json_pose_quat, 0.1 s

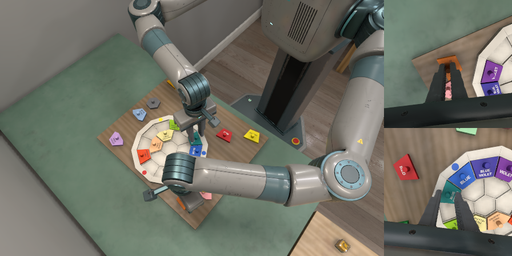R 560 42 53, 0 0 -100, 99 -11 0, 30. L 723 198 45, 0 0 -100, -6 -100 0, 10. Base. Camera 796 368 808, -28 -41 -87, -80 61 -3
{"right": {"position": [0.560, 0.042, 0.053], "rotation": [0.001, -0.744, -0.669, 0.000], "gripper": 0.030}, "left": {"position": [0.723, 0.198, 0.045], "rotation": [0.002, 1.000, -0.030, 0.002], "gripper": 0.010}, "base": [0.000, 0.000, 0.000]}

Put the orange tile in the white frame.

{"right": {"position": [0.550, 0.033, 0.073], "rotation": [0.001, -0.767, -0.642, 0.000]}, "left": {"position": [0.723, 0.178, 0.083], "rotation": [-0.001, 0.992, -0.130, 0.001], "gripper": 0.000}}
